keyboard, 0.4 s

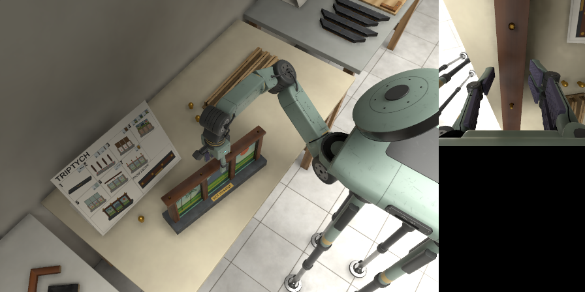R -13 1137 641, 0 100 1, -65 -1 76, 56. Base. Camera 1360, 0 85 53, 100 0 0

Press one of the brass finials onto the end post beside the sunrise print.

> a2 r29 w46 e7 x10
